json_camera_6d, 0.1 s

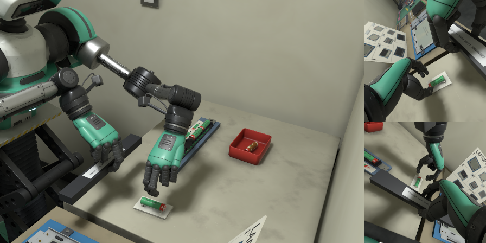R -188 102 906, -7 87 49, 89 28 -37, 30, tips 15 22 124, 24 67 125, 6 67 125, -10 43 55, -22 42 51. L -60 154 899, -7 87 49, 37 -43 82, 36, tips 15 -21 124, 24 -72 126, 7 -72 126, -10 -40 66, -21 -39 59. Base. Camera 651, 6 -87 -48
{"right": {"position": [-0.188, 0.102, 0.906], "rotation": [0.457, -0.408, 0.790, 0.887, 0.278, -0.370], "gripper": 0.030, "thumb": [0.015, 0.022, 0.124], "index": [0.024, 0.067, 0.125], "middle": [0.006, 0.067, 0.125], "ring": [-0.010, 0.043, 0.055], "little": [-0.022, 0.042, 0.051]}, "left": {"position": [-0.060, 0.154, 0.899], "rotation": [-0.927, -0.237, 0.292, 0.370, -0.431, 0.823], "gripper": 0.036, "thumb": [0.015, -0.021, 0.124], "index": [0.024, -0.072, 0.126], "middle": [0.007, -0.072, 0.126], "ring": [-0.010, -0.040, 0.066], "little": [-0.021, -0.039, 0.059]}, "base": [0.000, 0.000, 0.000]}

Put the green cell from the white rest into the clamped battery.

{"right": {"position": [-0.188, 0.102, 0.906], "rotation": [0.457, -0.408, 0.790, 0.887, 0.278, -0.370], "gripper": 0.015, "thumb": [0.017, 0.050, 0.116], "index": [0.022, 0.053, 0.121], "middle": [0.006, 0.054, 0.120], "ring": [-0.011, 0.044, 0.055], "little": [-0.022, 0.042, 0.051]}, "left": {"position": [-0.066, 0.177, 0.906], "rotation": [-0.927, -0.236, 0.291, 0.368, -0.430, 0.825], "gripper": 0.036, "thumb": [0.015, -0.021, 0.124], "index": [0.024, -0.072, 0.126], "middle": [0.007, -0.072, 0.126], "ring": [-0.010, -0.040, 0.066], "little": [-0.022, -0.039, 0.060]}, "base": [0.000, 0.000, 0.000]}
